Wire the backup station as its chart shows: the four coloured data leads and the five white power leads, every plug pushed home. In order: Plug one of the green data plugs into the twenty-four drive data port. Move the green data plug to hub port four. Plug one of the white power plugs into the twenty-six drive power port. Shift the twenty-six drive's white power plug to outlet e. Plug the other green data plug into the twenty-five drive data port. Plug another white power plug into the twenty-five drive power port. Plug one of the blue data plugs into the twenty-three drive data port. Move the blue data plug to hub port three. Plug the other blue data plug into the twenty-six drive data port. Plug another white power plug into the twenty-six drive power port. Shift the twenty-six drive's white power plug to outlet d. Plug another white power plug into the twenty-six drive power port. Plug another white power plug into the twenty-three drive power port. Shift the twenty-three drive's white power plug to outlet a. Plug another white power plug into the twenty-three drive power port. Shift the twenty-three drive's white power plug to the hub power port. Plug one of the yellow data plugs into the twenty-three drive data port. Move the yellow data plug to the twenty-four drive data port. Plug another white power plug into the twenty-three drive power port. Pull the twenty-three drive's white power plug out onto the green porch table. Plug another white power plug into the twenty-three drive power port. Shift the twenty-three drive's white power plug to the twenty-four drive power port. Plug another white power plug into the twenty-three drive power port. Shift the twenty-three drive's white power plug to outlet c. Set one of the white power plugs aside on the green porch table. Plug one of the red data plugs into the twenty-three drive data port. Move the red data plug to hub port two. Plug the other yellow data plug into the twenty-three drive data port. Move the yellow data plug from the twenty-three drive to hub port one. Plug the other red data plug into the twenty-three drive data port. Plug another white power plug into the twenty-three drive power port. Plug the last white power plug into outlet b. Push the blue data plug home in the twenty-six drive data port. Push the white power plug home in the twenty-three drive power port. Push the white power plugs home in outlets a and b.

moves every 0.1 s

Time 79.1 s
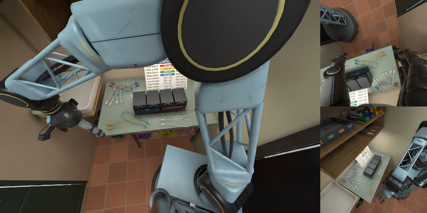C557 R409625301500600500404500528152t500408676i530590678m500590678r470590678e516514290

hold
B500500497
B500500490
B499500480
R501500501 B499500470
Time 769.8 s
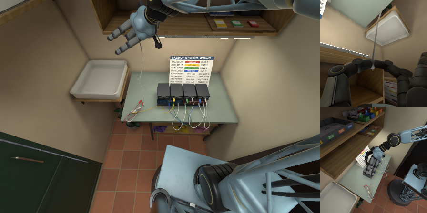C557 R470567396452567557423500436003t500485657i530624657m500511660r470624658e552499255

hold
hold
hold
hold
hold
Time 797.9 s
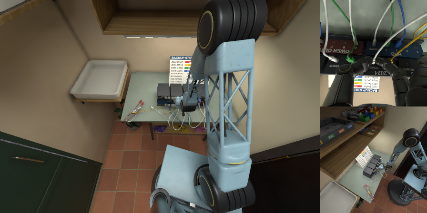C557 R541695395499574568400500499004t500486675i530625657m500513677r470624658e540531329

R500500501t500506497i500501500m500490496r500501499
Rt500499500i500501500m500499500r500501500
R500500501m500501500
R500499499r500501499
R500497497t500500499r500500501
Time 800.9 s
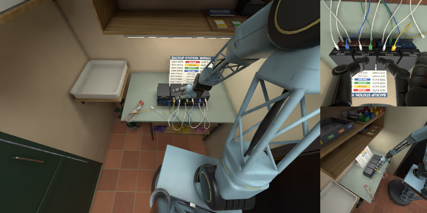C557 R556669385499591541400497503023t500476676i530622659m500522678r470624657e555508294

R511519500508500500500
R506519499510499500500
R503520499512499501500e522512521
R502521499514498501500
R500521498515498501500
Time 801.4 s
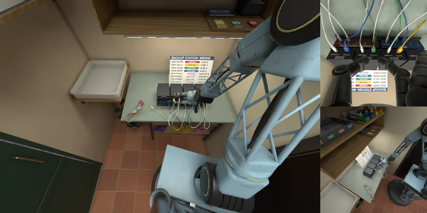C557 R558679386498582557400497501023t500476676i530622659m500522678r470624657e566513305

R500520499515498501500
R500520500511499501500
R499522502507499500500
R499521504
R499518506
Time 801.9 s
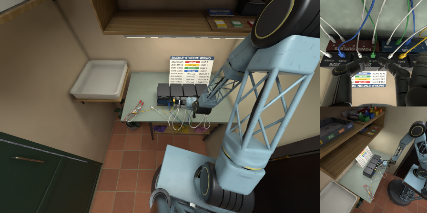C557 R558689387497573568400497499023t500476676i530622659m500522678r470624657e571524321

R500511505
hold
hold
hold
hold
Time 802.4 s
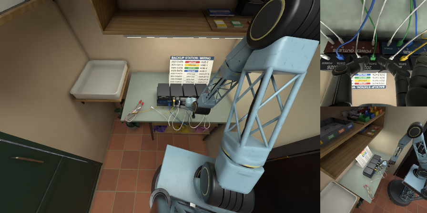C557 R558691388497573568400497499023t500476676i530622659m500522678r470624657e571527324

R500506502
R500511503501499501500
R500513502
R500509500
R500504499
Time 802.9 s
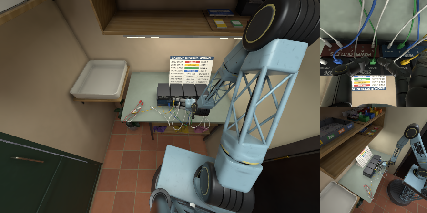C557 R558695389495573569400496498023t500476676i530622659m500522678r470624657e573531329

R500502500
hold
Ri500503497
Rt500501500m500499500
Rt500504500m500495500
Ri500503497
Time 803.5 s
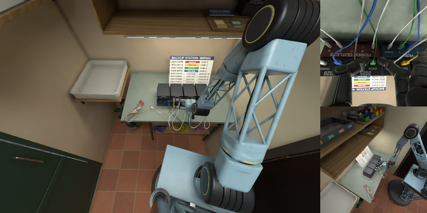C557 R558696389495573568400496498019t500477676i530621660m500519678r470624657e573531329

Rt500504500m500495500
Rt500504500m500496500
Rt500501500m500499500
Rt500506498i500502498m500489496r500497502
Rt500501500i500504496m500499500r500501500
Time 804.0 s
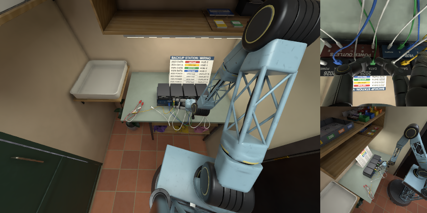C557 R558696389495573569400496498010t500481675i530621661m500514677r470624658e573531329

Rt500502499i500504497m500497499
Rt500508498i500501499m500490496r500497503
Rt500500501i500504496m500503501r500501500
Rt500503499i500501499m500495498r500498502
Rt500498501i500503498m500506502r500502498
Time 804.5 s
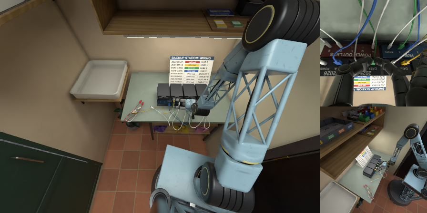C557 R558696389495573569400496498003t500485675i530623658m500511676r470623658e573531329

R500500501500501499500t500498501
R499500502m500506503
R499499503m500502501
R500499503i500501499
R501500503
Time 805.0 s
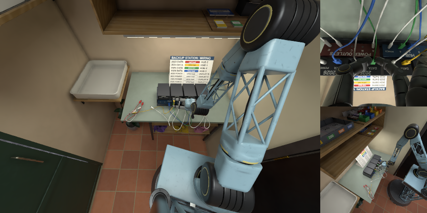C557 R558695390497573569400497499009t500483676i530624658m500515678r470624657e572531330

R500500504
R500500504
R500500505i500502498
R500500506
R500500507500500500500
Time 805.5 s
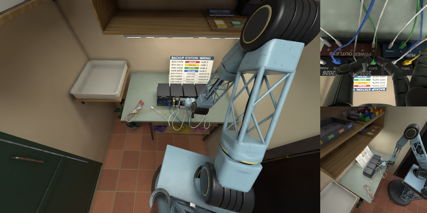C557 R558696391497573568400497499009t500483676i530624658m500515678r470624657e572531330

R500500507t500500501m500499500
R499500507i500503497
R499500506
Ri500503496
R500500505t500501500m500498499
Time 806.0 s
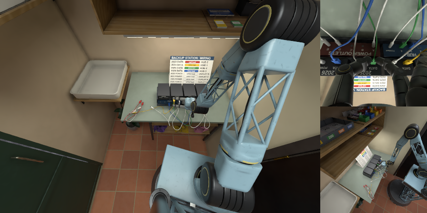C557 R558696392497573568400497499011t500482677i530624658m500516679r470624657e571531330

Ri500504495
Rt500502499i500506494
Ri500507492m500497499
Rt500503499
Ri500504496m500496499
R499500502t500499499i500504496m500500499
R499500499t500496499m500503499e505501500
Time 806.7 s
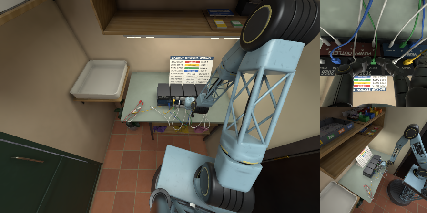C557 R558695392497573568400497499012t500481676i530625656m500517678r470624657e572531330

R499501497t500495499i500502498m500504499e506502500
R500501497t500495499i500501499m500504500e504501501
R499500498t500497500e501500501
Rt500499501i500500499m500501501
hold
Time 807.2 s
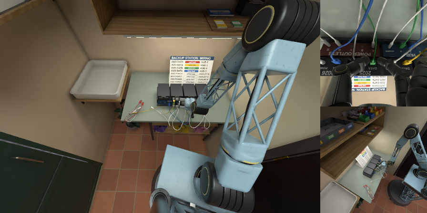C557 R558696391497573568400497499022t500476676i530623658m500521678r470624657e573532330

R500499499500499501500
R501498496i500503497
R501496494i500503497
R501493496i500503497
R500487496
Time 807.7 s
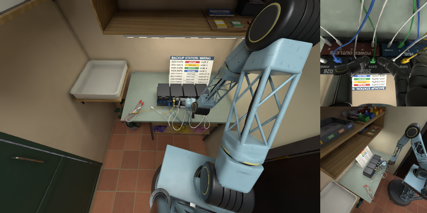C557 R558694390496573568400496498021t500476676i530620661m500521678r470624657e574530328

R501480493i500503497
R500474489i500503497
R500472488i500503497
R500473489i500506495
R500477492
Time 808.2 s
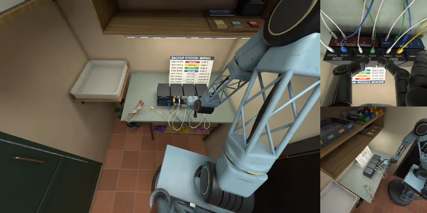C557 R558681384495573568400496498021t500476676i530620661m500521678r470624657e571519314

R500487496
R500496499
hold
hold
hold
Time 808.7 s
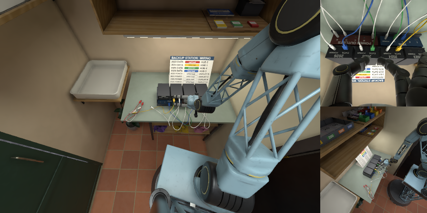C557 R558679384495573568400496498021t500476676i530624657m500521678r470624657e571516310

R500499500
R500494500e500494499
R500486500e500486499
R500478500e500478497
R500473500e499474493
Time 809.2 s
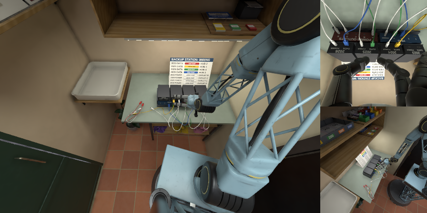C557 R558678384495573568400496498021t500476676i530624657m500521678r470624657e570517309

R500474500e499475495
R500476500e499477498
R501479500e500479501
R501479500e500479501
R500479500e501479501
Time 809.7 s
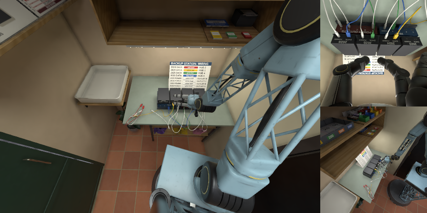C557 R558677384495573568400496498021t500476676i530625657m500521678r470624657e570516307

R500479500e500479501
R500482500e501480504
R500487500e502485508
R500495500
hold
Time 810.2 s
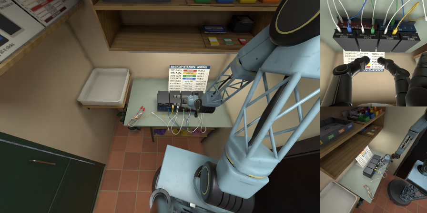C557 R558679384495573568400496498021t500476676i530625657m500521678r470624657e571517310

hold
hold
hold
Rt500498501m500502501
Rt500485505m500516504
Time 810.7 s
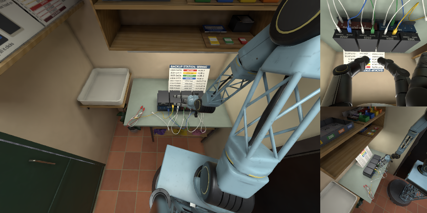C557 R558679384495573568400496498022t500476676i530625657m500521678r470624657e571516309

Rt500460507m500540506
Rt500442502m500557501
Rt500445496m500555496
Rt500464493m500535493
Rt500479493
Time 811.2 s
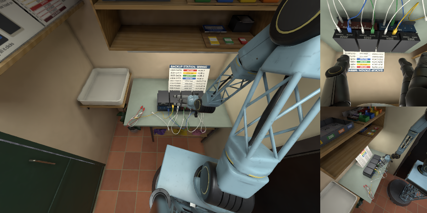C557 R558679384495573568400496498146t500417680i530625657m500586680r470624657e571516309

Rm500505498
hold
Rt500501498m500499499
Rt500508502m500485504
Rt500527509m500480506
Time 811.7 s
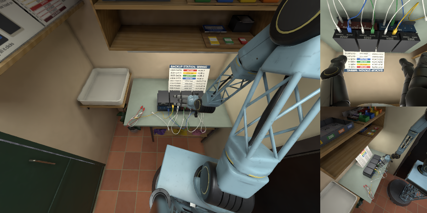C557 R558679384495573568400496498152t500411676i530625657m500587679r470624657e571516309

Rt500530508m500480505
Rt500526506m500480504
Rm500480503
Rt500511501m500480502
Rt500510500m500481501
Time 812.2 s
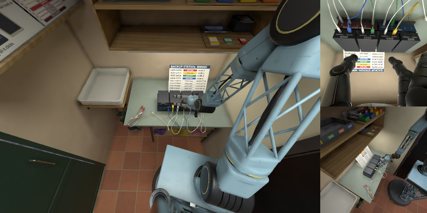C557 R558679384495573568400496498088t500442684i530625657m500553686r470624657e571516309

Rt500509499m500486499
Rt500510499m500490499
Rt500511497m500492498
Rt500512497m500493498
Rt500512496m500494498
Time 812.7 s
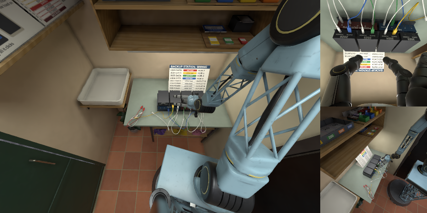C557 R558678384495573568400496498056t500458682i530625657m500537683r470624657e571516309

R496501500t500481493m500506490
R486504499499500500500t500482495m500504486
R473507498497499499500t500486496m500501482
R462510497494498498500t500500498m500495485
R457511497492498497500t500507499m500492490e469501506
